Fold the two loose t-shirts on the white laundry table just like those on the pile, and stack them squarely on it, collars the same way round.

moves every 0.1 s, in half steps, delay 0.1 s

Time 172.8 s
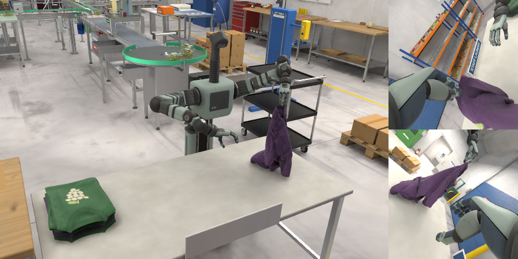C526 R554719662544589506589455512060t512503605i518576606m503575605r489576602e456680698 L625673697496598478516522596000t509463604i517467602m507454607r490462602e648657790

R484460502502496493500 L495408515487498500500
R485460501502496495500 L494408513485498501500
R486458503500496494500 L493410511485498501500e472460511
R486458503500496494500 L495410510488498502500
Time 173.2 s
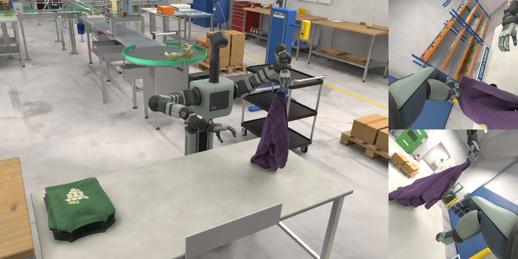C526 R551710662549587509586451514060t512503605i518576606m503575605r489576602e454679700 L624654699495595469514531594000t509463604i517467602m508454607r490462602e643648793

R486458503502498493500 L493408511488498502500
R485456501502498493500 L492408512487498500500
R488456502500496496500 L492410512487498500500
R489456504500496496500 L491408510485498501500
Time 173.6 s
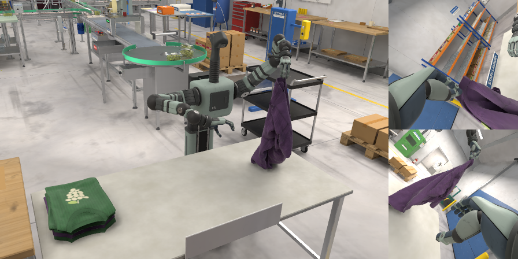C526 R548701662553584510583446516060t512503605i518576606m503575605r489576602e452678701 L623635701495592461513539591000t510463604i517467602m508453607r490462602e636640795

R489456504502498493500 L491410510485498501500
R489456504502498493500 L489410511487498500500
R489454504502496493500 L488410509488498502500
R489454504 L488410507488498502500
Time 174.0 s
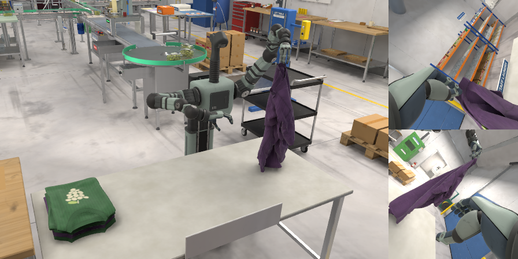C526 R546692662556582512580443517060t512503605i518576606m503575605r489576602e451676702 L620616702494588453511548587000t510463604i517467602m508453607r490462602e624631794

R491454504500496496500 L488410507486498503500
R493454505500496494500 L488408509485498501500
R494462507 L491424510487498500500
R498472505500498496500 L495448510
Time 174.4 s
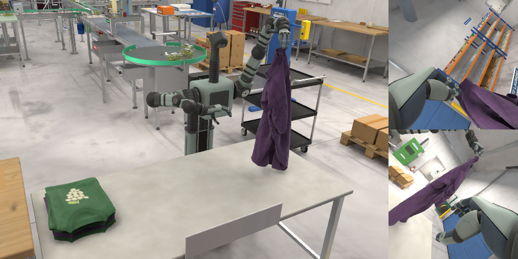C526 R544683662559580514577439519060t512503605i518576606m503575605r489576602e452674702 L617598702494583445510555583000t509462604i517467602m508453607r490462602e605626786

R500484506 L501474508496498501500
hold
hold
hold
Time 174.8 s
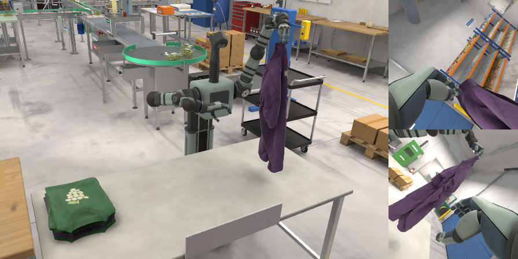C526 R544680662560579515576438519060t512503605i518576606m503575605r489576602e452674703 L617593703494582443509557582000t509461604i517467601m508452608r490462602e602626784

hold
hold
hold
R504498505 L505500507
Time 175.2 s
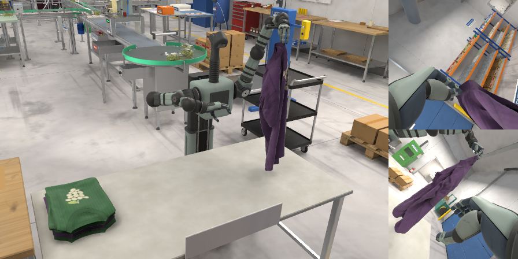C526 R544680662560579515576438519060t512503605i518576606m503575605r489576602e451674703 L617593702494582443509557582000t509461604i517467601m508452608r490462602e602626784

hold
hold
hold
hold
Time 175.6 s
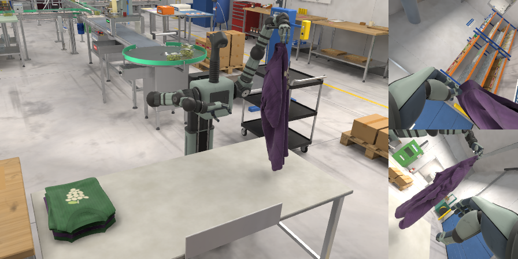C526 R544680663560579515576438519060t512503605i518576606m503575605r489576602e451674703 L617593703494582443509557582000t509461604i517468601m508452608r490462602e603626784

hold
hold
hold
hold
